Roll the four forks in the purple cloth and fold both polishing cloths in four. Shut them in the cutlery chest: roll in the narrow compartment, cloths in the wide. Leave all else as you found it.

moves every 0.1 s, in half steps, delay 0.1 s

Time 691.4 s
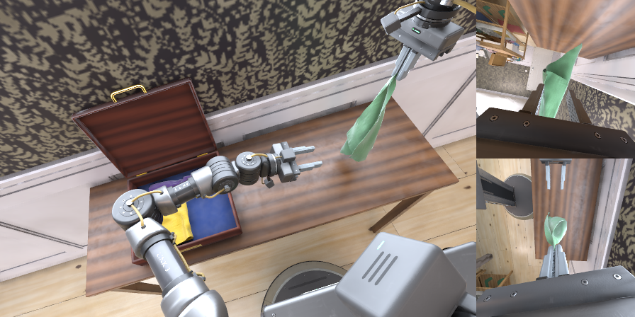C559 R573616364494600495451501587002e611556311 L534677351594525525475500597044e414650303

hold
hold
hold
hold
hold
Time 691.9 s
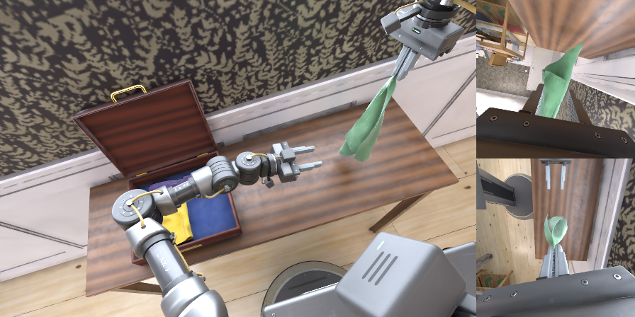C559 R573616364494600495451501587002e611556311 L534677351594525525475500597044e414650303

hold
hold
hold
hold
L514502498500500500497
L529506494e521500517
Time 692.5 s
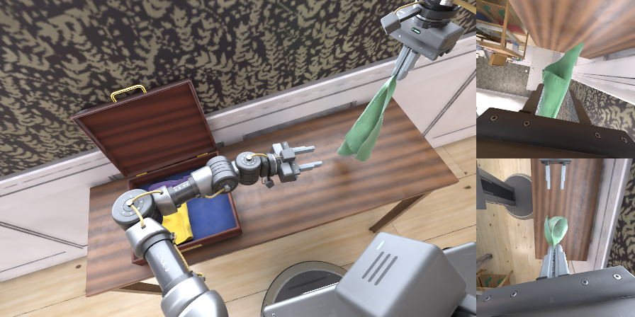C559 R573616364494600495451501587002e611556311 L534677351594525525475500597044e414650304

L545510490500500500494
L552510489500500500490
L553512487
L550510488500498500497
L543508489
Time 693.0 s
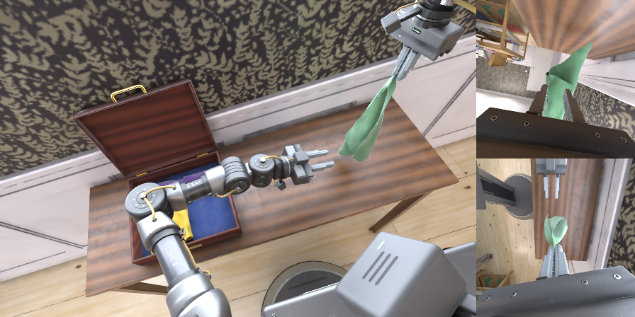C559 R573616364494600495451501587002e611556311 L545679349594525525475500597028e423653310

L535506492
R501500498 L520504496
hold
L500500500
hold
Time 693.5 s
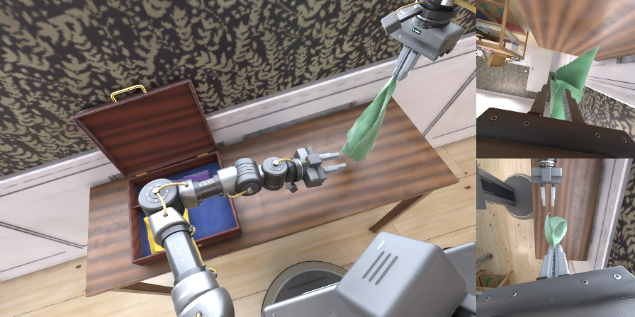C559 R573617364494600495451501587002e611556311 L551680347593525525474500597028e426654312

hold
hold
hold
L508502502
L517502506
L523504507
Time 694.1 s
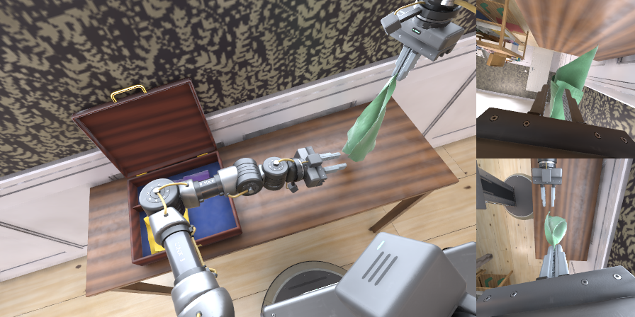C559 R573616364494600495451501587002e611556311 L553681348593525525474500597028e428655312

L525504508
R500500500 L523504507e523496513
L519502507e521494512
L512500503e510494507
Le505500503
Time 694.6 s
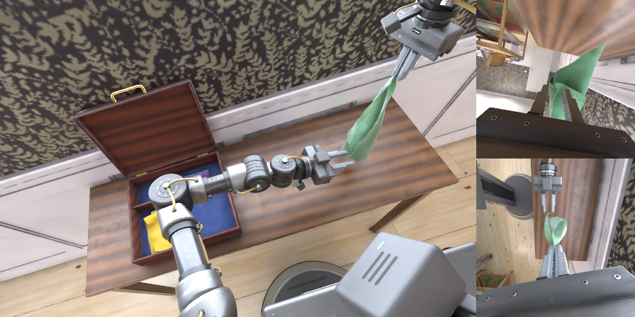C559 R573617364494600495451501587002e611556311 L558681350593525525474500597028e433654315

hold
hold
hold
hold
hold
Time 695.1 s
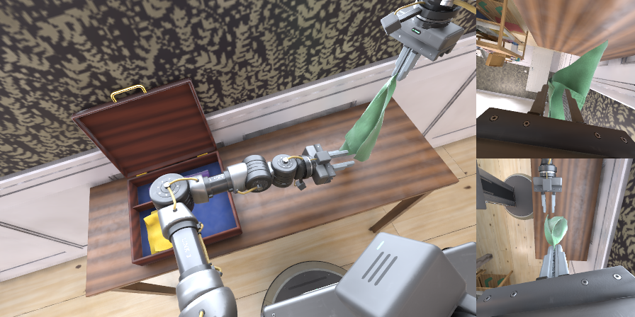C559 R573617364494600495451501587002e611556311 L558681350593525525474500597028e433654315

hold
hold
hold
hold
hold
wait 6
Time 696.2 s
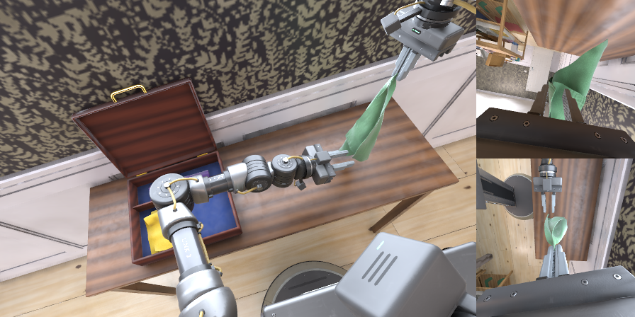C559 R573617364494600495451501587002e611556311 L558681350593525525474500597028e433654315

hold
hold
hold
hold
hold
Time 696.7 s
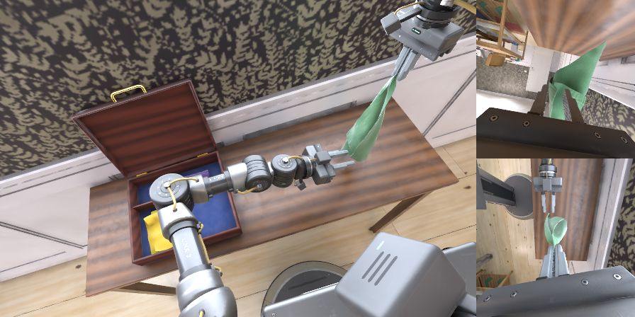C559 R573617364494600495451501587002e611556311 L558681350593525525474500597028e433654315

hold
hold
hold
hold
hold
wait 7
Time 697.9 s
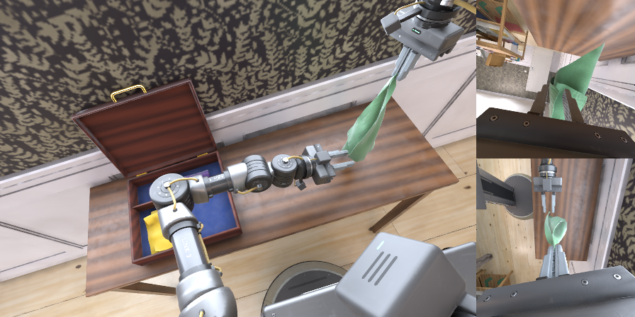C559 R573617364494600495451501587002e611556311 L558681350593525525474500597028e433654315

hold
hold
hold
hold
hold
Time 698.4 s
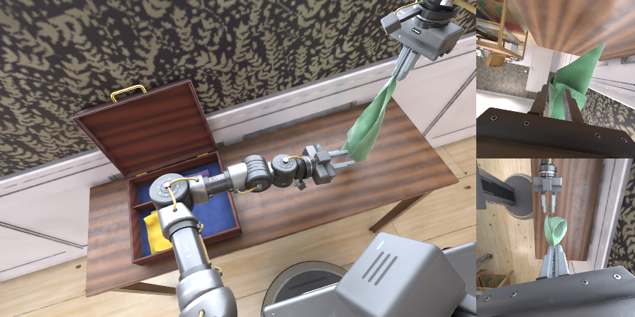C559 R573617364494600495451501587002e611556311 L558681350593525525474500597028e433654315

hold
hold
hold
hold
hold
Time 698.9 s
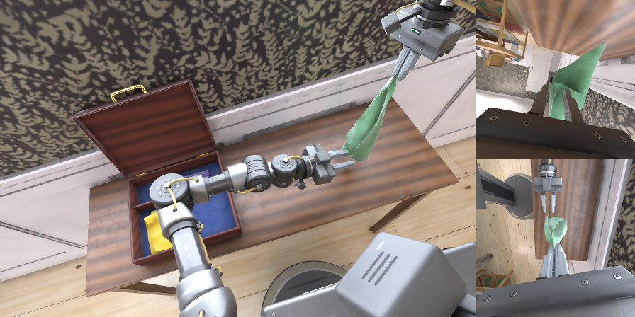C559 R573617364494600495451501587002e611556311 L558681350593525525474500597028e433654315

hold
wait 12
L506502501
L513504502500500500497
L519506502
L521506503500500500497
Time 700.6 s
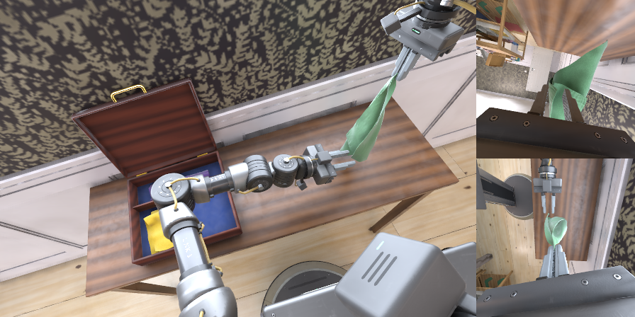C559 R573617364494600495451501587002e611556311 L560682350593525525474500597025e435655316

L519506502
L517504502
hold
hold
hold
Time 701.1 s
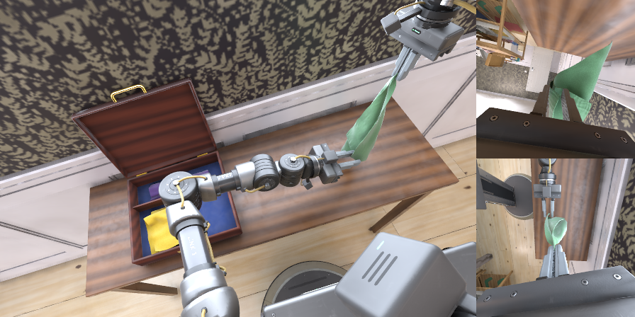C559 R573617364494600495451501587002e611556311 L563683350593525525474500597023e438656317

hold
hold
L501500498500500500492
L500500500
hold
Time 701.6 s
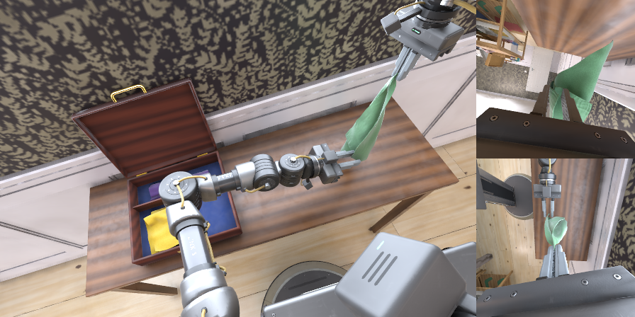C559 R573617364494600495451501587002e611556311 L563683350593525525474500597021e438656317

hold
L500500500500500500493
hold
hold
L500500500
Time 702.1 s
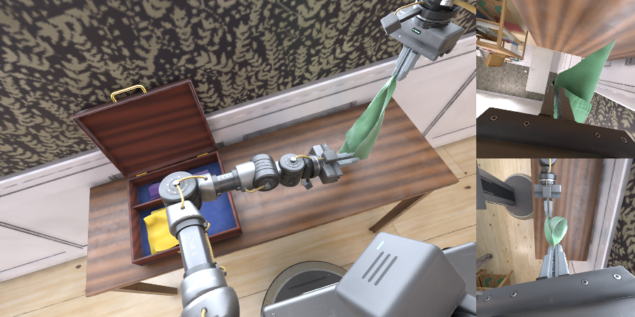C559 R573617364494600495451501587002e611556311 L563683351593525525474500597007e438656317

L499500502500500500495
hold
hold
hold
hold
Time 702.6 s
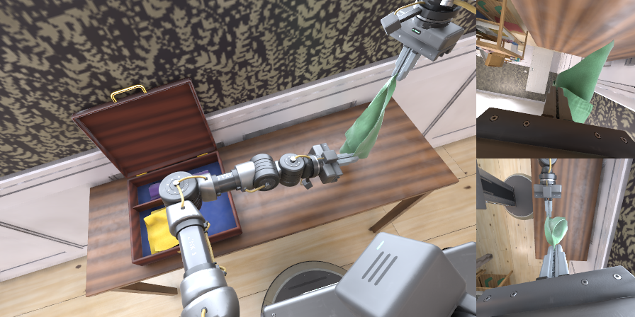C559 R573617364494600495451501587002e611556311 L563683351593525525474500597002e438656317

hold
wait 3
R502500496500502500500 L493494497500500504500
R503500493500504504500 L485490495498500508500
R504498491499506506500 L477486491497500510500
R505498489499508506500 L477488489497500510500
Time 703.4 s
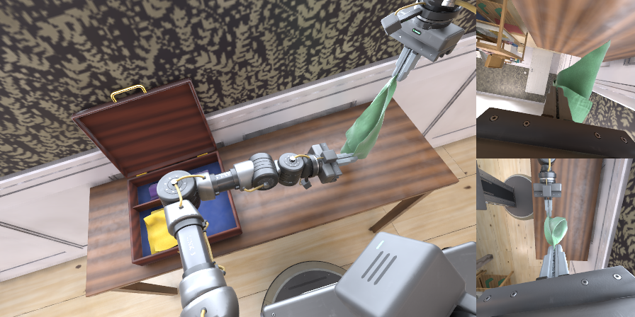C559 R573617363492600495452501588002e614556311 L561682350593528525474500597002e436652317

R505500489499508506500 L475486488497500512500
R505500489500508509500 L472484489497502512500
R505498489500510509500 L470482488498502514500
R506498487498510508500 L471482486498500514500
R507500486498510508500 L469480485496500513500
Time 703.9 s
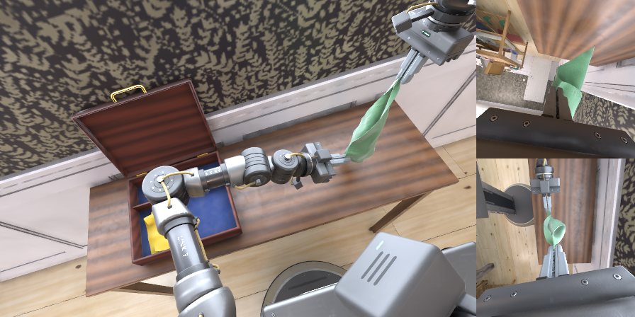C559 R575616361485599495459498591002e624558311 L554678347589538524474500597002e431641316

R505500485497508510500 L467480486496500513500e480444490
R504500487496508509500 L465480485496500513500e481442489
R504500487496510509500e530512497 L466480484498500514500e484440488
R503502484497510507500e530518497 L463480485497500516500
R502504483497510507500e536520499 L460476481495500515500
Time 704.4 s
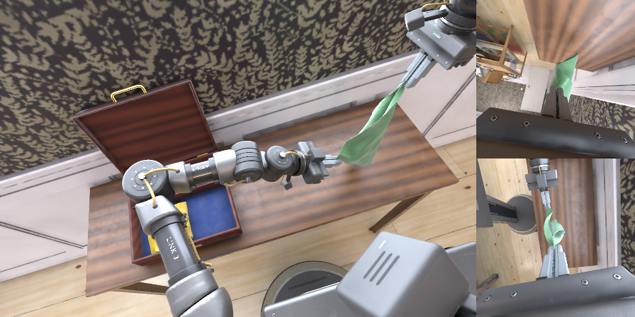C559 R576617357478597494467498594002e633562311 L546673343584549523474499597002e427628313

R502510481494510508500 L457470479496500513500
R502516481494510508500 L454472476498502514500
R501520480496508509500 L452470475497502516500
R499522479495510511500 L450468474495500515500
R499524479493510510500 L452466475495500515500
